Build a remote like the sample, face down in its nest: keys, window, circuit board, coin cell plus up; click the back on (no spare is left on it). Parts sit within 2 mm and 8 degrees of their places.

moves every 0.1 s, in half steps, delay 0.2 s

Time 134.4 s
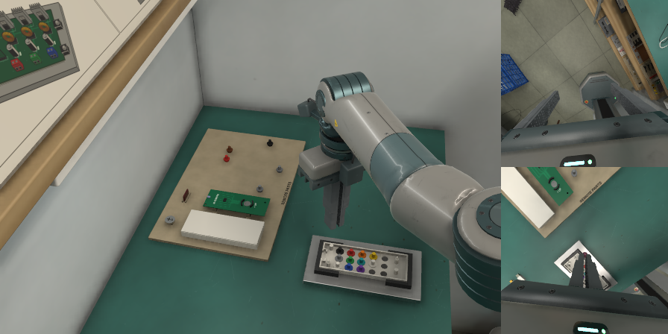C541 R533681415499600500590501544005e568605335 L649619292500600500424500565128e715561240

R552514434
R534520459
R517522479
R505520494
R503516499
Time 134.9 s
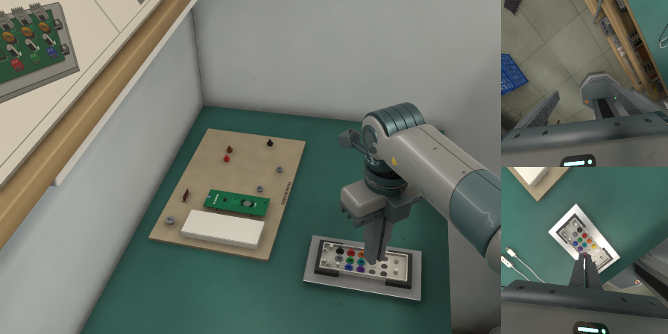C541 R545683400500600500590500544005e585605326 L649619292500600500424500565128e715561240

R501510503
R501506503
R499502502
hold
hold
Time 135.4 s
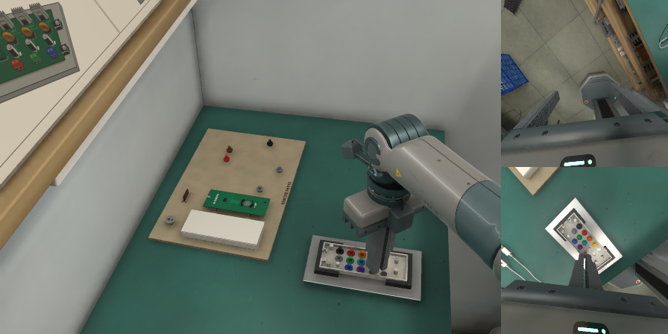C541 R546686398500600500590500544005e586607325 L649619292500600500424500565128e715561240

hold
hold
hold
R500500504
hold
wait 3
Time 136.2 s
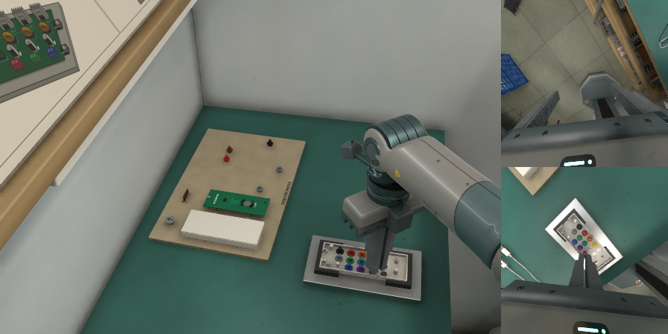C541 R546686399500600500590500544005e586608326 L649619292500600500424500565128e715561240

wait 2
R499504502
R500508500
R502512501
R502514501
R501512503
R501512503
R501508503
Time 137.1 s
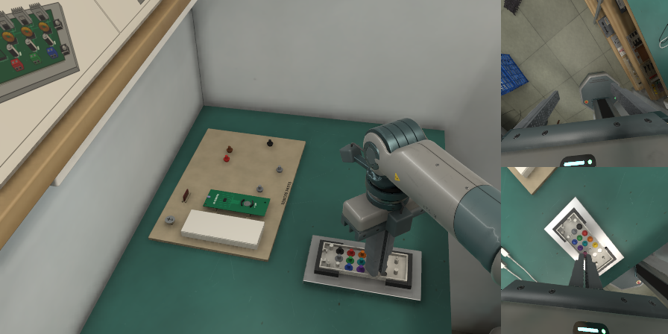C541 R546689399500600500590500544005e586610326 L649619292500600500424500565128e715561240

R501506503
hold
hold
R501500503500500500510
R501500503500500500505
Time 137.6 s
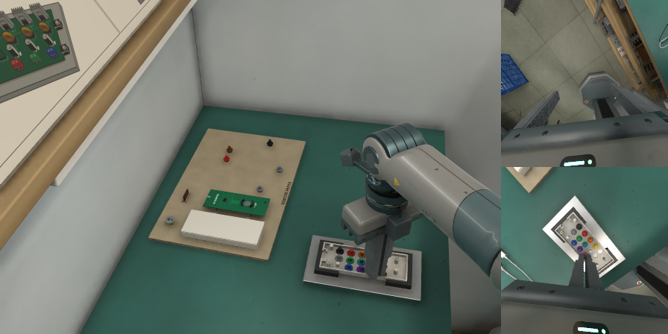C541 R545690399500600500590500544005e586611326 L649619292500600500424500565128e715561240

hold
hold
R501498503
R501486503
R496470507500498500500
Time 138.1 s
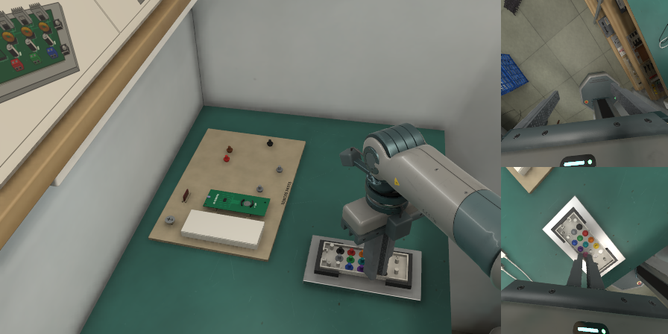C541 R546690399500600500590500544010e586611326 L649619292500600500424500565128e715561240

R478462527500494500500
R456464554500490500500e428482534
R433476581500488500500
R420486594500486500500
R415496601500486500500
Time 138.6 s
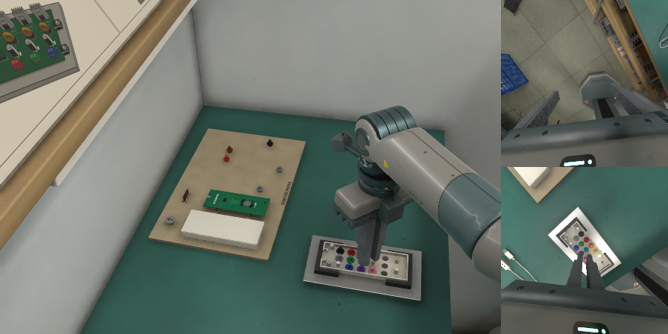C541 R540684406500600500588500548010e576607331 L649619292500600500424500565128e715561240

R417498602500484500510
R417498602500486500500
R418498602500484500500
R417498602499486502500
R417498602499484502500
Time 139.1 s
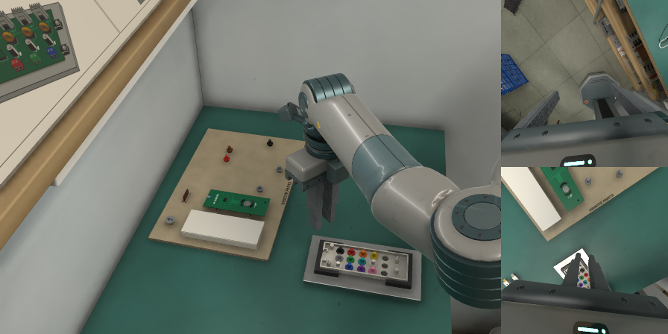C541 R521683427501600500582499558020e553611350 L649619292500600500424500565128e715561240

R417498602501486503500
R420498599501486503500
R427502589501486503500
R439504575501488503500
R456508552501492503500
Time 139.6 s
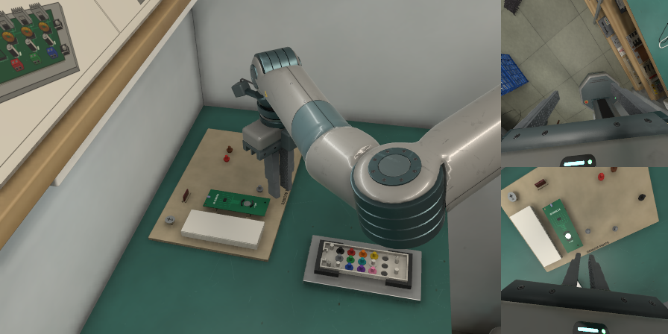C541 R503684449501600500575499566020e538612372 L649619292500600500424500565128e715561240

R472510533501494503500
R485512517
R493512510
hold
R501504503
